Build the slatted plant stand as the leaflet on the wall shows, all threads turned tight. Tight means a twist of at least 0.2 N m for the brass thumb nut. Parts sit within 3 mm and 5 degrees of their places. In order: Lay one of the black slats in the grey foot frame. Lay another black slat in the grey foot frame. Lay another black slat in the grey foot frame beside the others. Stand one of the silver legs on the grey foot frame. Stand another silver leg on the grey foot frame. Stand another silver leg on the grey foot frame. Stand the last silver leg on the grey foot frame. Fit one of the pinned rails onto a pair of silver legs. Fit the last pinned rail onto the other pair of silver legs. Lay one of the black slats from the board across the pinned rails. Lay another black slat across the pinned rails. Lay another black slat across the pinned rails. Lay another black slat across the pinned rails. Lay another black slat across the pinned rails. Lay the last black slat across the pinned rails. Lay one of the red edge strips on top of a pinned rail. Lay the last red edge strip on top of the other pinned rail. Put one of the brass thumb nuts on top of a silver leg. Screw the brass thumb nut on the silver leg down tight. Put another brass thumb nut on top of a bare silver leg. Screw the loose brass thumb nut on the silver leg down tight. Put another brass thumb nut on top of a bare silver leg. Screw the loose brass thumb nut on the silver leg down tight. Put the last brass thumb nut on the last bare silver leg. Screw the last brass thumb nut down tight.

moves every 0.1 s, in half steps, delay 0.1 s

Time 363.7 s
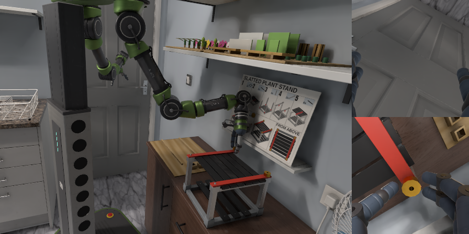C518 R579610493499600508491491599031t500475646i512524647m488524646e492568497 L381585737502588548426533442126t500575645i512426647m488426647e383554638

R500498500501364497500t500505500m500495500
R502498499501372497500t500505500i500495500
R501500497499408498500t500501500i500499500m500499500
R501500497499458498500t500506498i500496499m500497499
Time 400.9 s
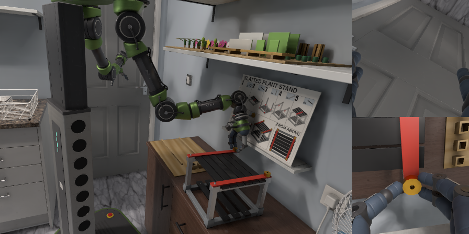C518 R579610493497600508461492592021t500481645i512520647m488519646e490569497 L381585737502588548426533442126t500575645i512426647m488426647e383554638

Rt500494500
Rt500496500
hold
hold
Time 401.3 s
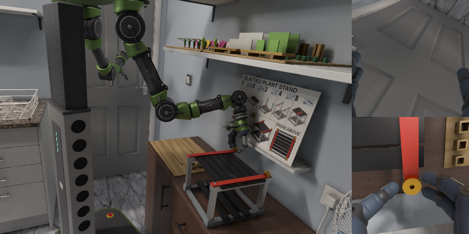C518 R579610493497600508462492592032t500475645i512524647m488524646e490569497 L381585737502588548426533442126t500575645i512426647m488426647e383554638

hold
R499482498
R498466501i500499500
R491460509499498498500t500503499i500496499m500498500
R480466523t500501501i500498500
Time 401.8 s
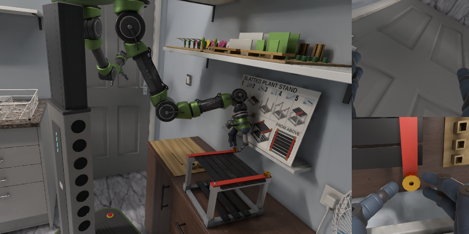C518 R579607493497600508462492592032t500475645i512524647m488524646e490569497 L381585737502588548426533442126t500575645i512426647m488426647e383554638

R461474549498494496500t500504499i500496499m500497499
R443484572498494496500t500500501i500501501m500500501
R431504589498492496500i500501500
R426526593497492499500
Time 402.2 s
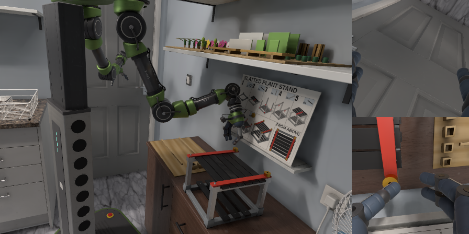C518 R573603502499600507459494591028t500477645i512522647m488522646e486571499 L381585737502588548426533442126t500575645i512426647m488426647e383554638

R427548590497490499500
R430562587497490499500
R434572581497490499500
R435578580498490501500
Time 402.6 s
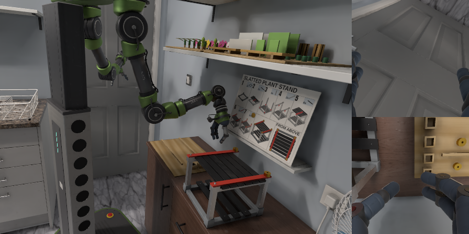C518 R559613520500600504453496588029t500476646i512523646m488523647e472575502 L381585737502588548426533442126t500575645i512426647m488426647e383554638

R435582578498490501500
R436584576498488501500
R436584576497490499500
R437586573497490499500
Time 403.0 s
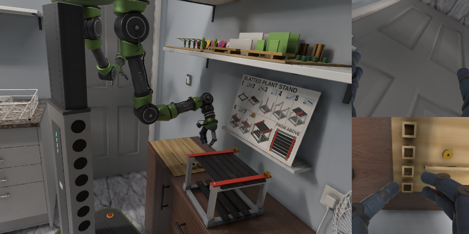C518 R548627533499600502448498585029t500476646i512523646m488523647e465576503 L381585737502588548426533442126t500575645i512426647m488426647e383554638

R438586572497492499500
R439586568500492500500
R446578560500494500500
R456566549
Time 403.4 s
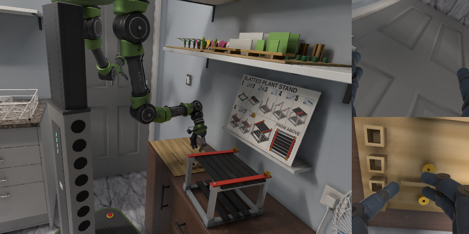C518 R538642546500600500444500583029t500476646i512523646m488523647e462577504 L381585737502588548426533442126t500575645i512426647m488426647e383554638

R472546530
R486530513
R495514502
R499506498
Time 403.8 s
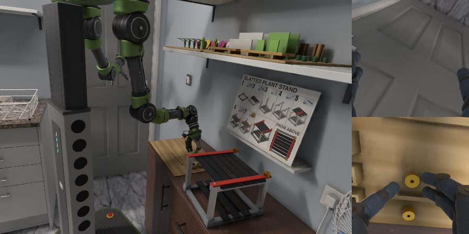C518 R534648550500600500443500582029t500476646i512523646m488523647e462576506 L381585737502588548426533442126t500575645i512426647m488426647e383554638

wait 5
R501498497
hold
hold
R507510501
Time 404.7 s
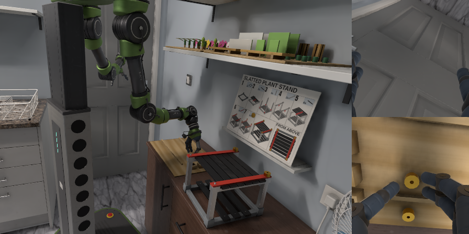C518 R534649550500600500443500582029t500476646i512523646m488523647e462576506 L381585737502588548426533442126t500575645i512426647m488426647e383554638

R511520504500498500500
R511528504
R508528503
R503528501
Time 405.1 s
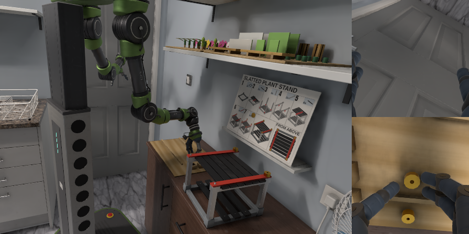C518 R536652551500600500443500582029t500476646i512523646m488523647e464576508 L381585737502588548426533442126t500575645i512426647m488426647e383554638

R501524497
R499516498
hold
R499502498
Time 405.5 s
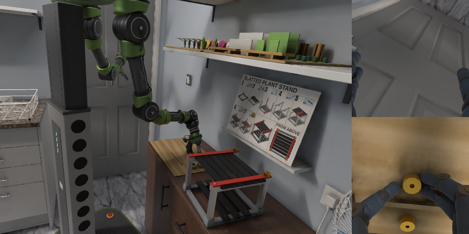C518 R536656551500600500443500582029t500476646i512523646m488523647e465576509 L381585737502588548426533442126t500575645i512426647m488426647e383554638

hold
Rt500505500i500496500m500495500
Rm500494500
Rt500506500i500496501m500494500
Ri500495500m500495499
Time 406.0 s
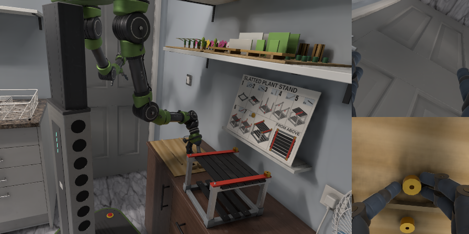C518 R536656551500600500443500582023t500480646i512520646m488520647e465576509 L381585737502588548426533442126t500575645i512426647m488426647e383554638

Rt500504498i500497499
Rt500511496i500493497m500491497
Rt500516493i500490496m500488495
Rt500514494
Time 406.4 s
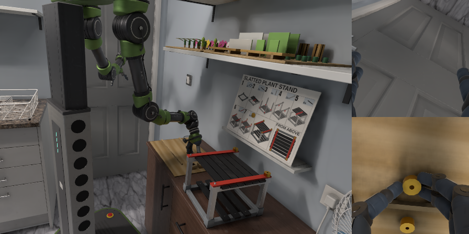C518 R536656551500600500443500582017t500483645i512518646m488517647e465576509 L381585737502588548426533442126t500575645i512426647m488426647e383554638

Rt500513495i500490497m500488496
Ri500489496
Rt500513495m500487495
hold
